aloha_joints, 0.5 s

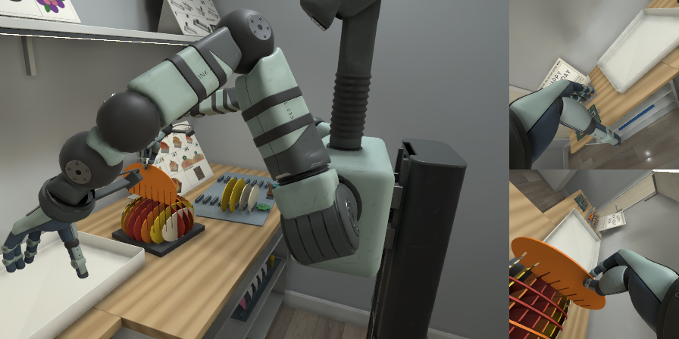R joints 123 24 9 56 -37 -51 -57, 640 -227 254, 14 6 -99, 34 93 10, 0, tips 13 33 104, 14 45 105, 6 38 53, -8 36 47. L joints 154 -13 -58 122 -55 -10 -15, 440 350 298, 0 0 -100, -100 0 0, 81, tips 13 10 103, 18 -89 104, 3 -89 105, -11 -90 102. Torso joints 730. Base. Camera 49 712 607, 24 -92 -31, -96 -27 4
[2.691, -0.223, -1.007, 2.129, -0.958, -0.171, -0.256, 1.00, 0.013, 0.010, 0.103, 0.018, -0.089, 0.104, 0.003, -0.089, 0.105, -0.011, -0.090, 0.102, 2.147, 0.416, 0.152, 0.972, -0.652, -0.892, -0.989, 0.00, 0.013, 0.033, 0.104, 0.014, 0.045, 0.105, 0.006, 0.038, 0.053, -0.008, 0.036, 0.047, 0.730, 0.000, 0.000, 0.000]

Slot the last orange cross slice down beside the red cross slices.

[2.691, -0.223, -1.007, 2.130, -0.958, -0.171, -0.256, 1.00, 0.013, 0.010, 0.103, 0.018, -0.089, 0.104, 0.003, -0.089, 0.105, -0.011, -0.090, 0.102, 2.120, 0.412, 0.140, 0.984, -0.656, -0.855, -1.008, 0.00, 0.013, 0.039, 0.102, 0.015, 0.038, 0.103, 0.006, 0.038, 0.053, -0.008, 0.036, 0.047, 0.730, 0.000, 0.000, 0.000]
